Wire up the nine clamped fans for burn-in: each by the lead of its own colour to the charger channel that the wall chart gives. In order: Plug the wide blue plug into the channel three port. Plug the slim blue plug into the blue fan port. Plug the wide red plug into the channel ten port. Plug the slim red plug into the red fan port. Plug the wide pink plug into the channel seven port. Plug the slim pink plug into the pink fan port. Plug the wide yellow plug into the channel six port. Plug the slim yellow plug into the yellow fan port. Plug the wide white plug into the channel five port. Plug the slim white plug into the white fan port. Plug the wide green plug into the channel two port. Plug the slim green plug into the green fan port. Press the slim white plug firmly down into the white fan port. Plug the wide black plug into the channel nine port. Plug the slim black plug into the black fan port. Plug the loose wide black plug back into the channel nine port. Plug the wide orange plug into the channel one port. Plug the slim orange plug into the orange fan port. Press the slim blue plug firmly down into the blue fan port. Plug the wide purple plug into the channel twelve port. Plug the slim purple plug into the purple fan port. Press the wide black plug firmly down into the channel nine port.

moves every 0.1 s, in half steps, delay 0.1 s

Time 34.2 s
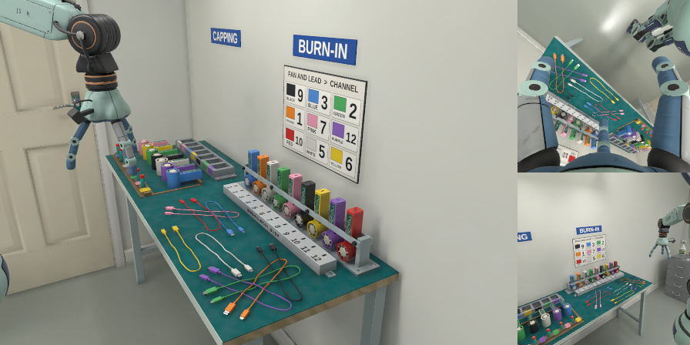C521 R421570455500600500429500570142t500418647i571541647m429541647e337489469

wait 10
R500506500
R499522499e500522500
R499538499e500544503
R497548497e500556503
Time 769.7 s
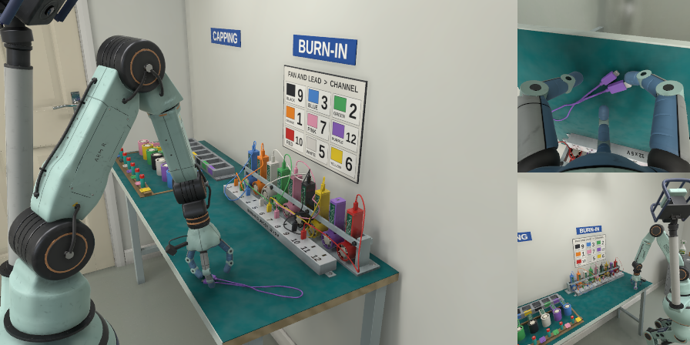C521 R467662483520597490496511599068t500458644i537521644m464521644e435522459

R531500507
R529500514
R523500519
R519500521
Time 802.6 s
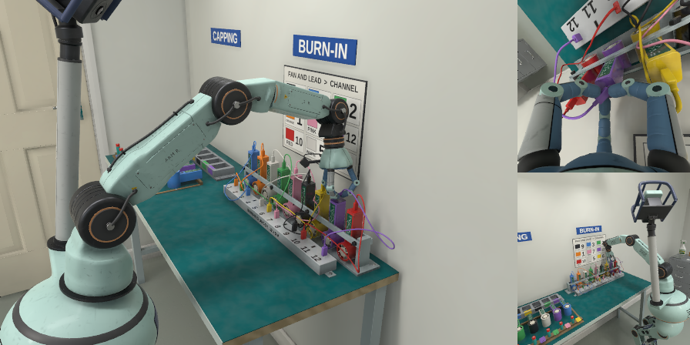C521 R556625525511597477552514584013t500486632i514508631m490508631e478547492

hold
R500498500t500504498
Ri497498498m504496497
hold
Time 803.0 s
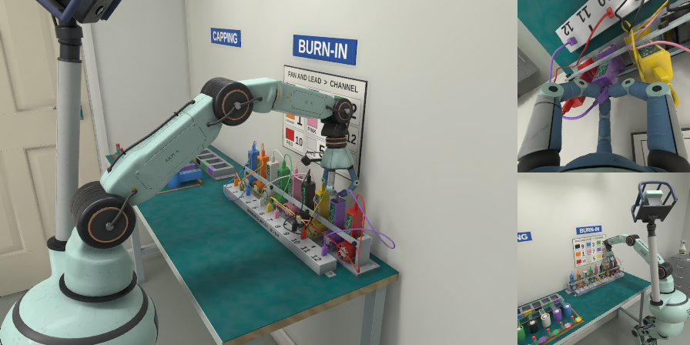C521 R555625526506598484551511585013t500486632i514508632m490508632e479547491

hold
R500494497498502491500
R500490494494502481500i496498498m505495497
R498492491493502474500t500505497i496498497m506495496
R498496491491502470500i495497497
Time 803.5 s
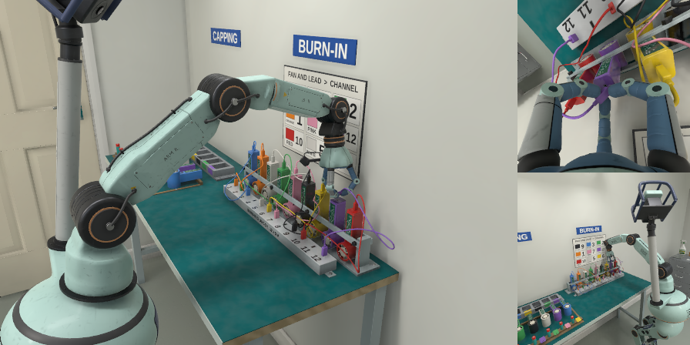C521 R556624525511598482552510585013t500486632i514508631m490508632e476544491

R499498493491502473500t500506497
R499500496492502477500
R497502497495502486500
R499500499
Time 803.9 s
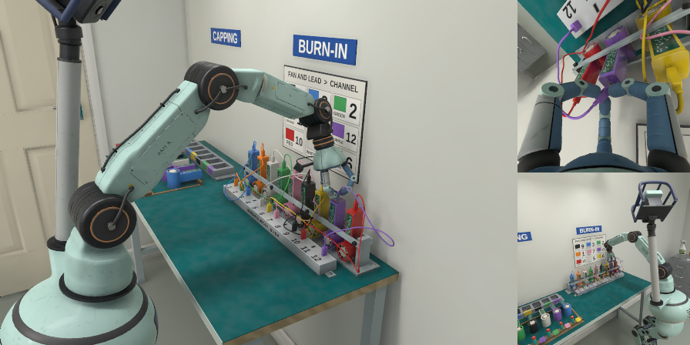C521 R556623524529593476555504583012t500486632i514508632m490508632e470538491

hold
hold
R504502499
R509506498
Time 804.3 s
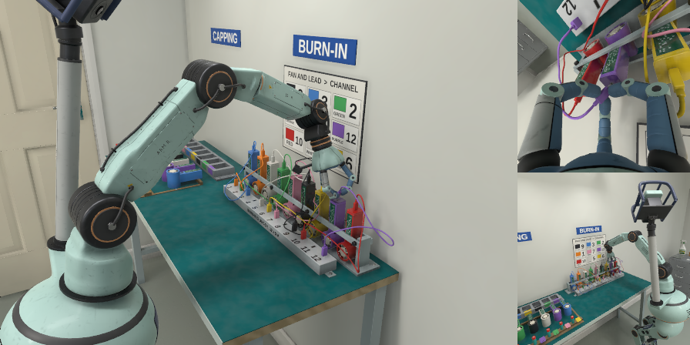C521 R556623523533591475556503583012t500487632i514508632m490508632e469537491

R507506499
R503504500
R500504500
hold
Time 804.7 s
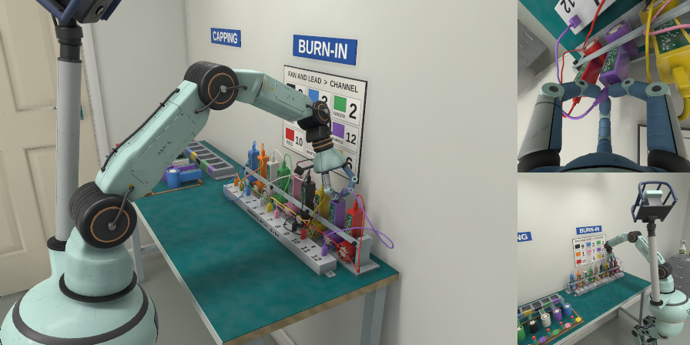C521 R557624523533591475556503583012t500487632i514508632m490508632e470538491

hold
hold
hold
hold
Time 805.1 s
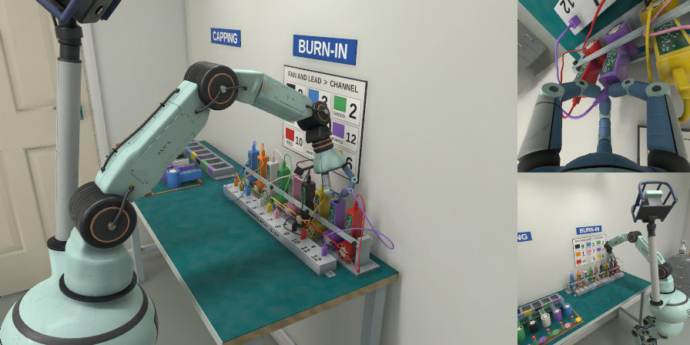C521 R557625523533591475556503583012t500487632i514508632m490508632e470538491

hold
hold
hold
hold
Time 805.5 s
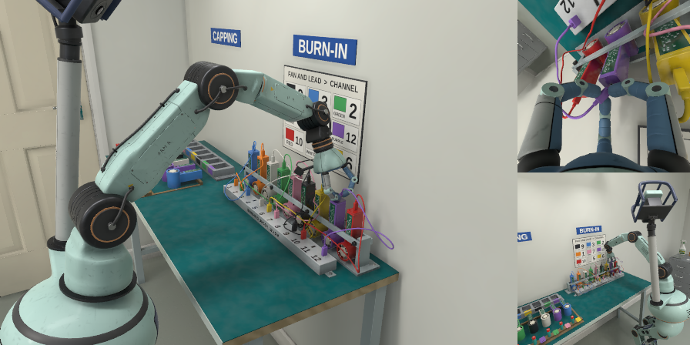C521 R557625523533591475556503583012t500487632i514508632m490508632e470538491

hold
hold
R499502499
hold
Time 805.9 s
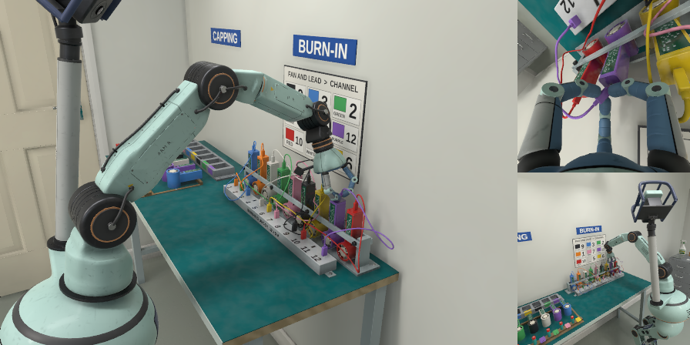C521 R557625523533591475556503583012t500487632i514508632m490508632e470538491

R499502499
R499502499
hold
hold
R500502500498500507500
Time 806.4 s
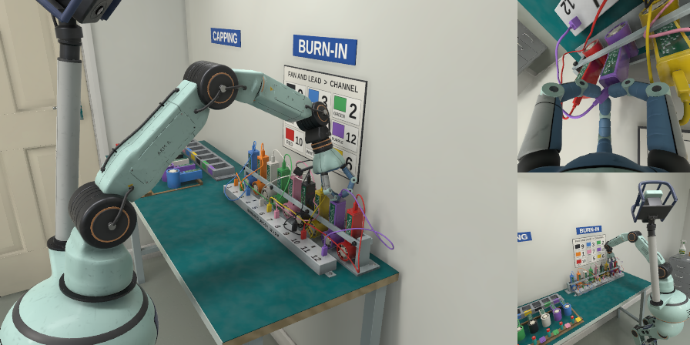C521 R556625523533591475556503583012t500487632i514508632m490508632e470538491

R501502501495498515500
R503502503496498517500
R501502504498500518500
R500500506502500520500
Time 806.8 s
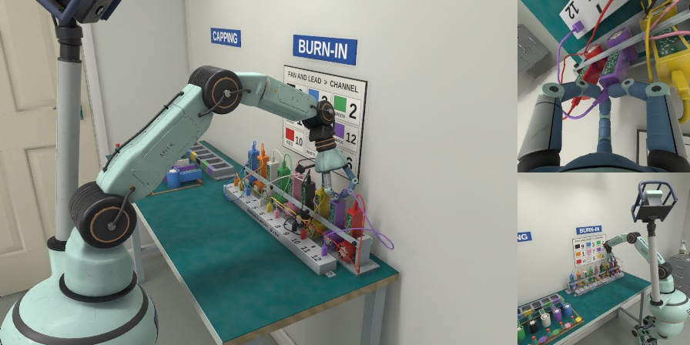C521 R556625523526593473554509583012t500487632i513508632m490508632e473541492

R500500508505498520500
R500498508508498517500
R498498507511500515500
R497498506511500512500
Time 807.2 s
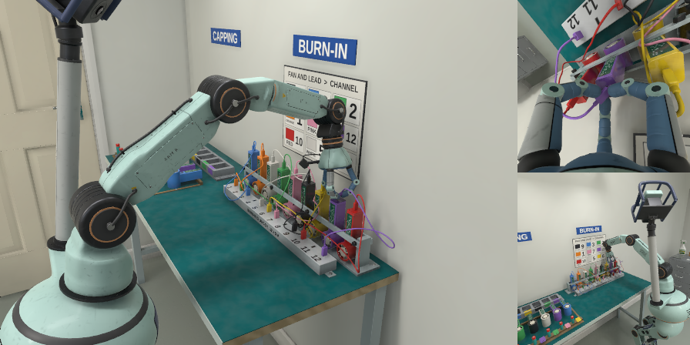C521 R556625525512596477552514584012t500487632i514508632m490508632e477547493

R497498506512500508500
R498498504
hold
R500500500501500501500
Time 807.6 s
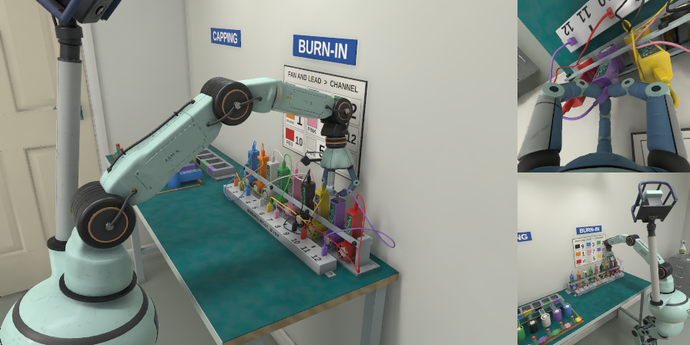C521 R555625526507598484551511585012t500487632i514508632m490508632e478547491

hold
hold
hold
R502494496496502490500
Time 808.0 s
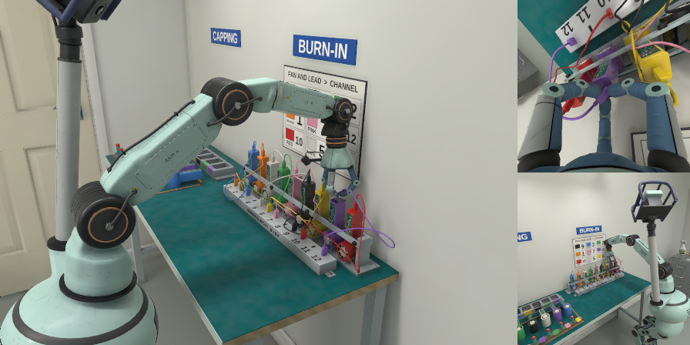C521 R555625526506599484551510585012t500487632i514508632m490508632e479547491

R502492493492502477500
R500494492490502471500
R502498493490504468500
R502500493493504474500
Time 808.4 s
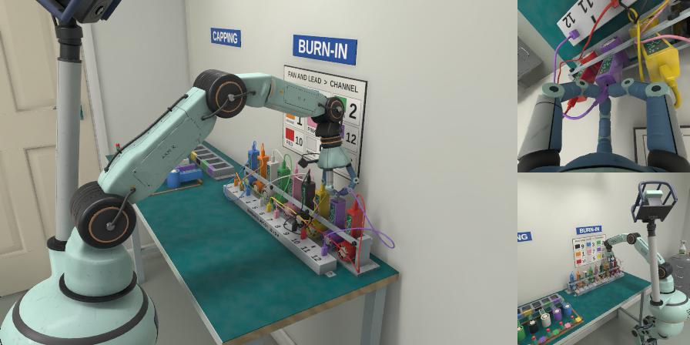C521 R556624525519596479553507584012t500487632i514508632m490508632e474542491

R500500494495502480500
R502504496495500488500i496498497m505495497
R503504497t500504498i497499498m504495498
R501506499
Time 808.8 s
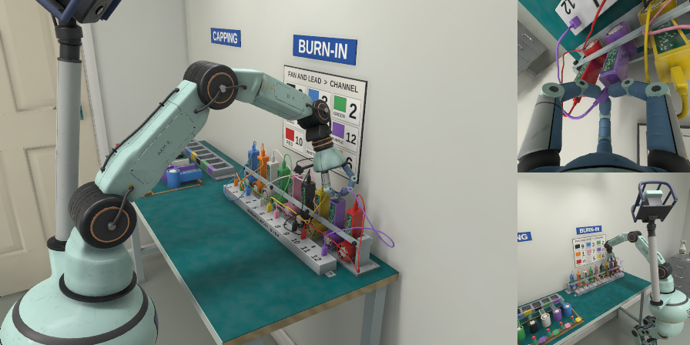C521 R557624523533591475556503583012t500487632i514508632m490508632e470538491

Ri497498498
R499504499
R499504499
R499504499
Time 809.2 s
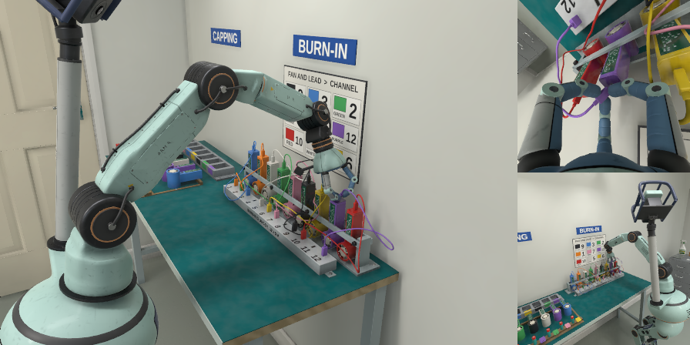C521 R557625523533591474555503583013t500487633i514508632m490508633e470538491

R499502499
R496502498t500505497i496498498m506495496
Ri495497497m506494495
Rt500506497m507494495
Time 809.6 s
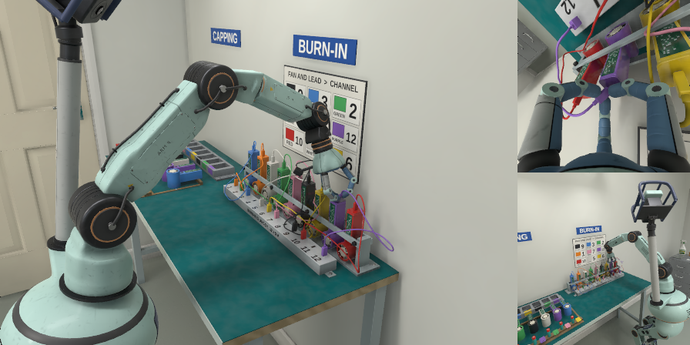C521 R556625523533591474555503583013t500487633i513509632m490508633e470538491

hold
R499502499
hold
hold
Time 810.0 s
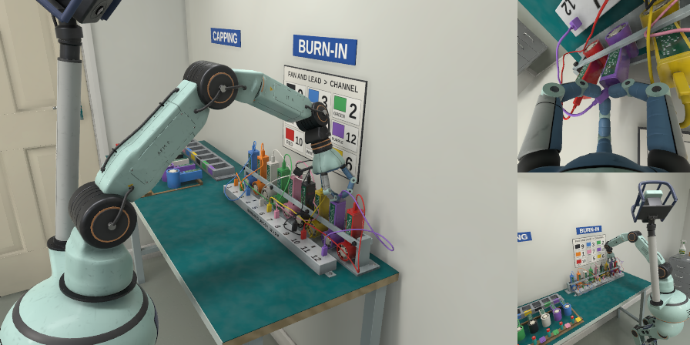C521 R556625523533591474556503583012t500487633i513509632m490508633e470538491

R500502500501500501500
R501504501504500504500
R501504501503498506500
R500502503501498507500
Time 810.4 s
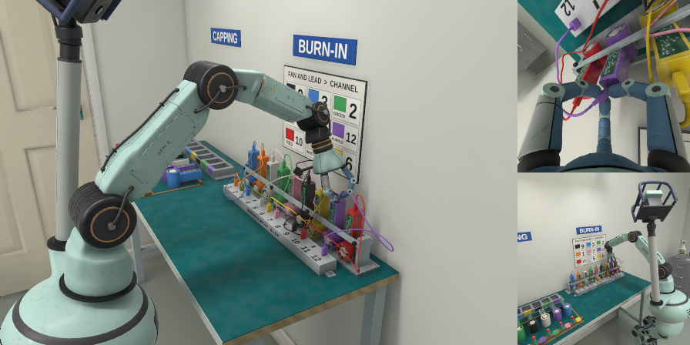C521 R556625523532592476555503583012t500487633i513508631m489508633e470538491

R498502504504498510500
R498500504504498510500
R498500504
R498502504500500503500
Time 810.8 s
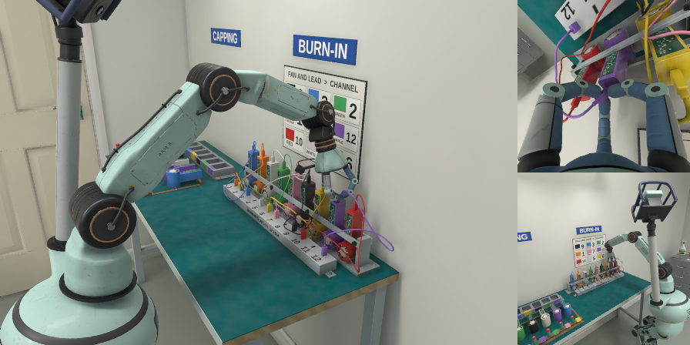C521 R556625523527594478554504584012t500487633i513508632m489508633e472539490

R498502504
hold
R498502504501500501500
R497502506501500504500
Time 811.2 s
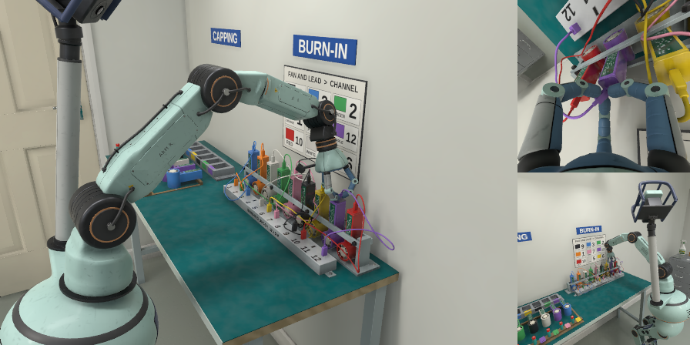C521 R556625523525594478554505584012t500487633i513508632m489508633e472539490

R497502506502498509500
R498502507504498510500
R500502508504500510500
R498504507501500510500
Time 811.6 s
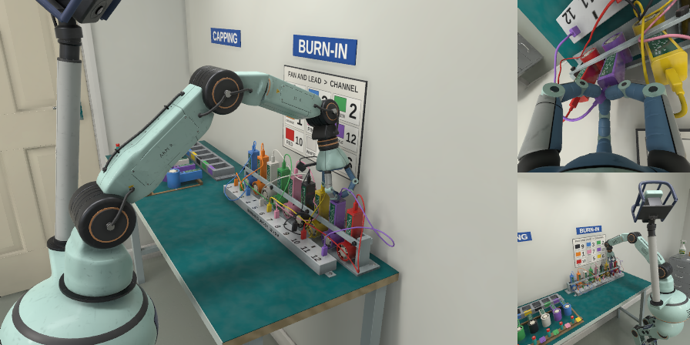C521 R556625524521596480553506585009t500487633i509505629m489508633e473541490

R498502504502498509500
R498502504503500506500
hold
hold
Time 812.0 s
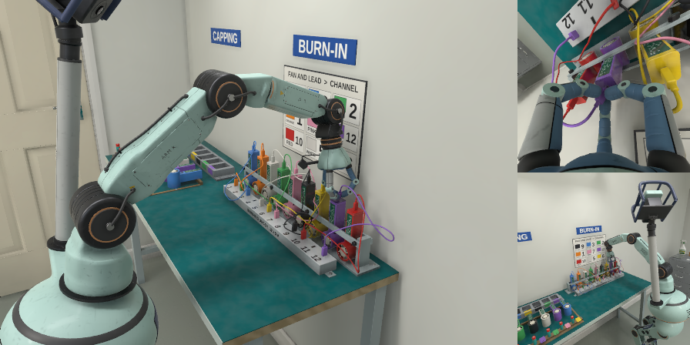C521 R556625525516597481552508585008t500487633i509505629m490508633e475543491

hold
R498502504501500504500
R500502506502500509500
R500502506502498509500
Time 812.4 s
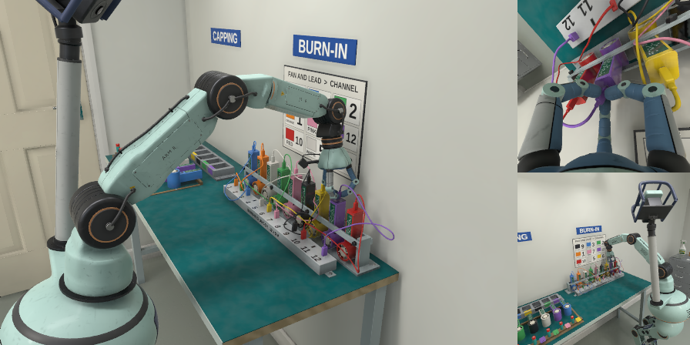C521 R555625525513597482553509585009t500487633i509505629m489508633e476543491

R498502507502498509500
R498502507502500509500
R500504506502500509500
hold
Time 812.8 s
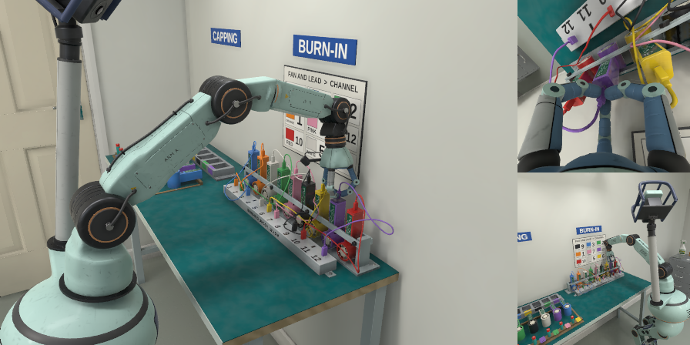C521 R555625526507598484551510585009t500487633i509505629m489509633e478546491

hold
hold
hold
hold
R498504504t500508495i496498498m511491492
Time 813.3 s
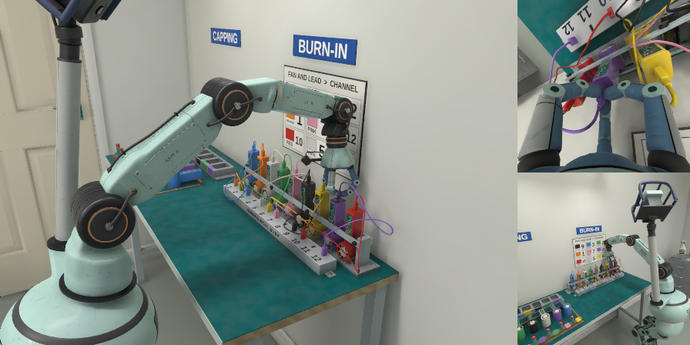C521 R555625526506598484551511585009t500487633i509505629m489509633e479547491

Rt500510494i494497496m513490490
R500506506500496500500m513490489
R498506504500490500500m514489489
R497508503501496501500
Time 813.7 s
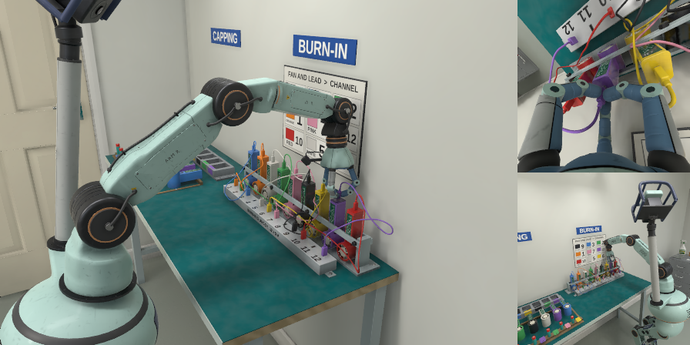C521 R555625526507598484550511586007t500487633i507504628m489509633e479547491

R497508503501506501500
R497510503501512501500
R496510504500514500500
R497512503500506500500
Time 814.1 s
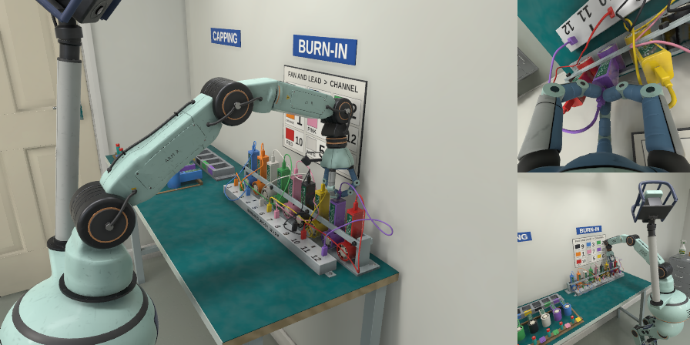C521 R555625526506599484552511585007t500488633i507504627m489509633e479547491

R498512504501494501500
hold
hold
R497512506497496500500t500512493i495497498m516489488
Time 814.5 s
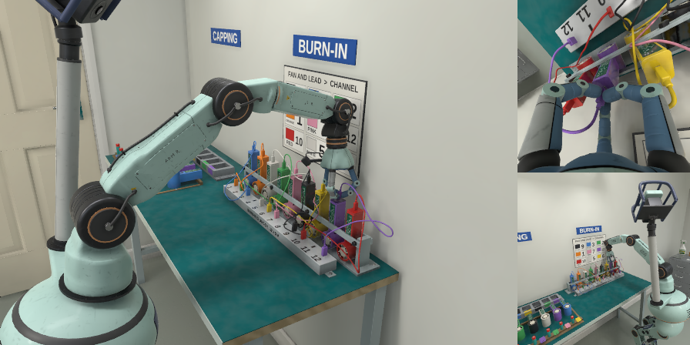C521 R555625526506599484552510585007t500488633i506504626m489509633e479547491

R498512507496494501500t500513492i494497497m517488487
R498512507496502501500m517488486
R498512507496510498500t500513491i494496496
R497514506
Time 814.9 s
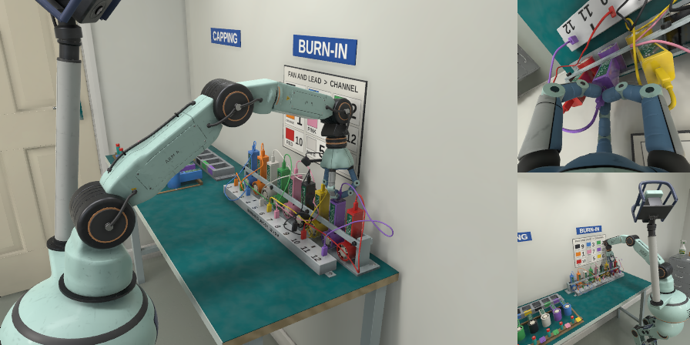C521 R556625526507598482551512585006t500488633i506504627m489508633e479548492

R497514506497500500500
R497514506499496501500
R497514506500496500500
hold
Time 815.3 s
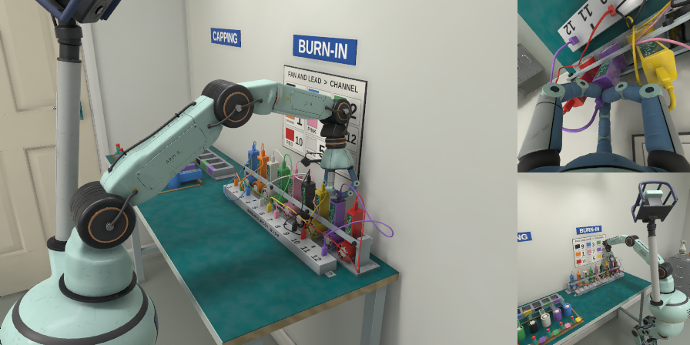C521 R556626526508598480552513584006t500487633i506503626m489508633e479549493

hold
hold
R497512506500496503500t500514490i493496496m519487484
Rt500515489i492496495m520487483
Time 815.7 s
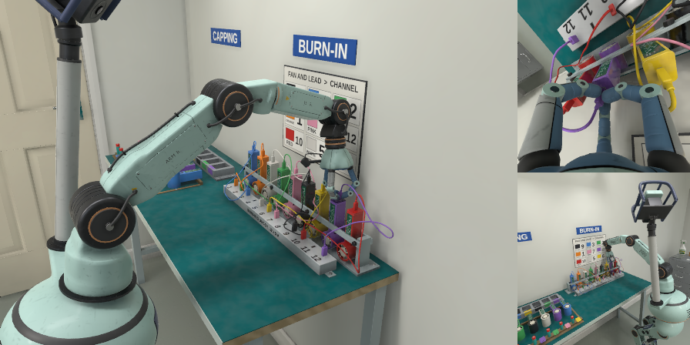C521 R556626526508598480552513585006t500487633i505503626m489508633e479548493

R497514506501502501500
R497514506501508501500t500516489i492495495
R497514506501502501500
R497514506501494501500
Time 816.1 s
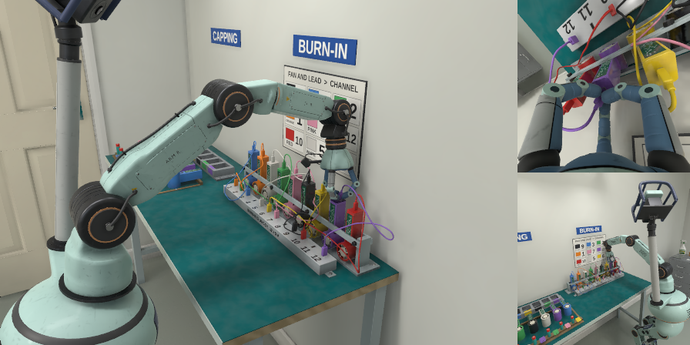C521 R556626526507598481553513584005t500487633i505503625m489508633e479549492

R497514506501496501500
R498514507503502503500
hold
hold
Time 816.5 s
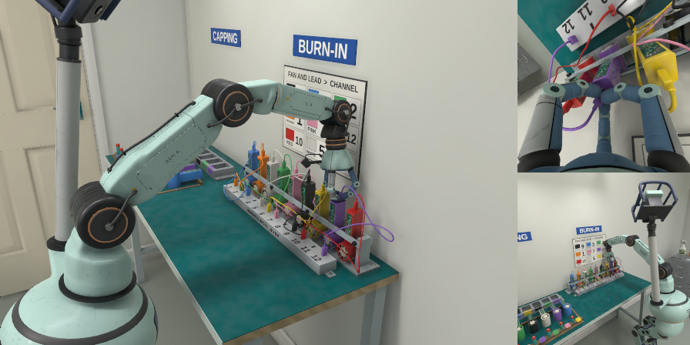C521 R556626526507598482551512585005t500487633i504502625m489508633e479549492

R497514506
hold
hold
hold
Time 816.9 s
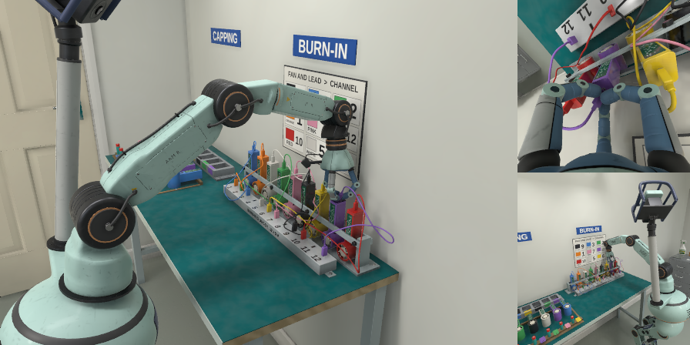C521 R556627526507598482551512585004t500487633i503502624m489508633e479548492

hold
hold
hold
R498510507503500503500t500514490i497498499m519488485
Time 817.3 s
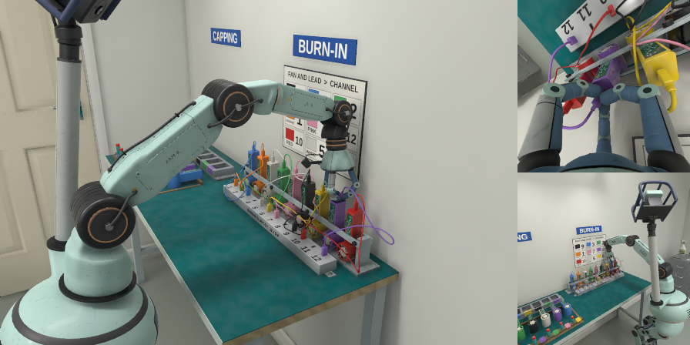C521 R556627526507598482551512585004t500487633i503502624m489508633e479548492

R497508508t500513492i498499501m517489487
R497508508506500503500t500512492i499500501m516490488
R497508508506500503500i500500502m515490489
R497508508504500504500t500511492m515491489
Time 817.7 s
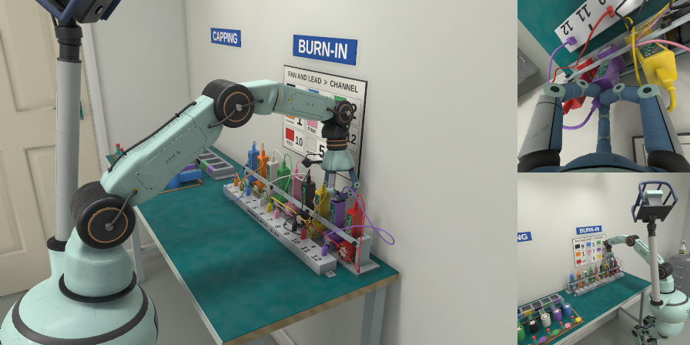C521 R556626526506599484551511585004t500487634i503502624m488507634e479548491

Rt500511493i500500502m514491490
Ri500501502
hold
Ri500500501
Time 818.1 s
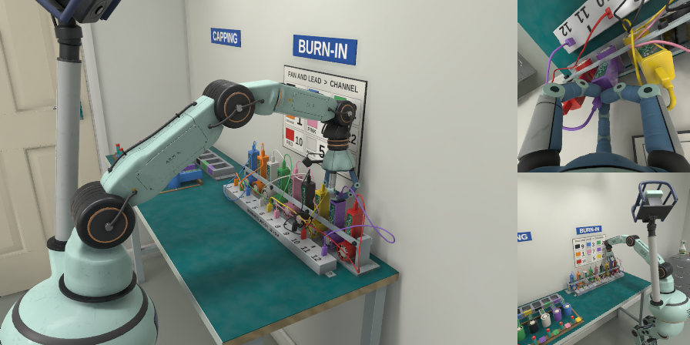C521 R556626526505599486551510585005t500487634i504502626m488507634e480549491

R495508507t500510494i500500501m513492491
R497506506
R500502503
Rt500507495i502502502m509494493
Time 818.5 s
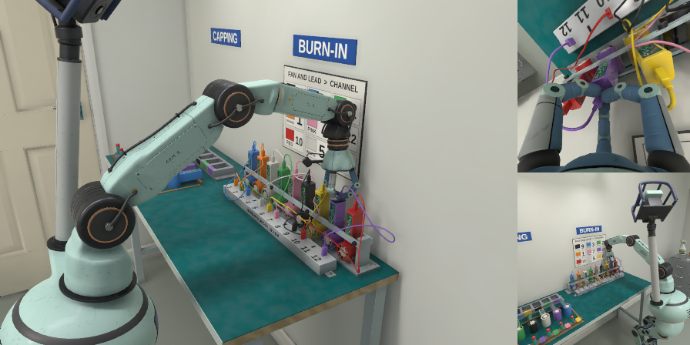C521 R556626526505599486551510585005t500487634i505502627m488507634e480549491

Rt500500498i507504504m501498497
Rt500495499i510506505m496500499
Rt500495499i509505504m495501499
Rt500496500i507504503
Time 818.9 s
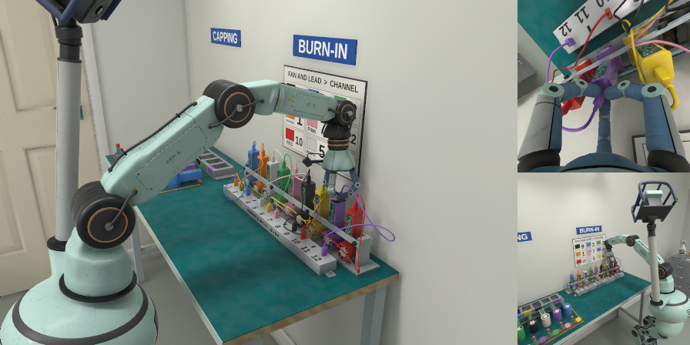C521 R556626526504599486551510586012t500485633i510506630m488508633e480549491

Ri505503502
hold
Rt500501500
R500494500t500501500
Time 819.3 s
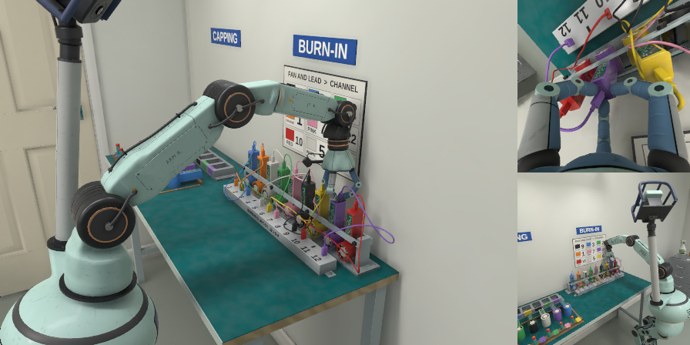C521 R556627526504599486551510586022t500481633i517510633m484509632e480549491

R500490497i500501500
R500488497
R501488499i499500500
R501490499
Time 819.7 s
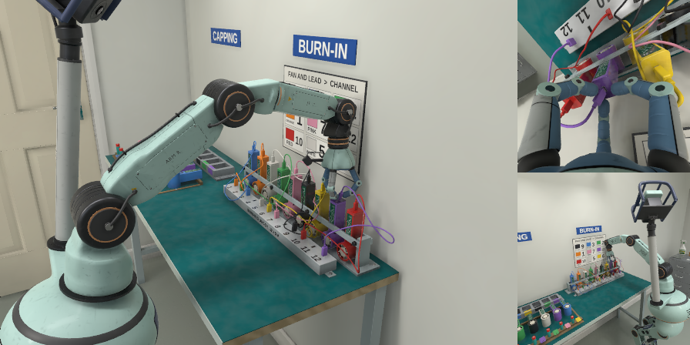C521 R556625526504599486551510586022t500482633i517510633m484509632e480548491

Ri499499500
R500500500i499499500
Ri499500500
Ri499500500
R501494499i499500500
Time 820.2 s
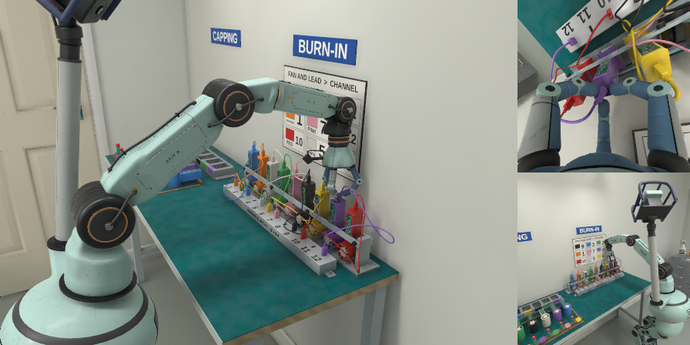C521 R556624526504599486551510586021t500482633i516509633m484509632e480548491

R503490497501500499500
R503486494508502500500
R502484493513502502500t500505500i495497499m504498500
R503486492513500502500
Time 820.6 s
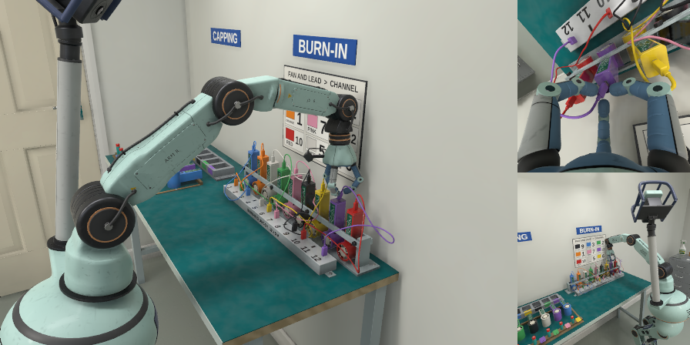C521 R556622525504599490551507585020t500483633i515509633m484509632e479547489

R502490493511500503500t500505500i495497500m504497500
R500494497507500502500t500504500i496498500m504497500
Rt500504500i496498500m504497500
Rt500505500i496498500m504498500
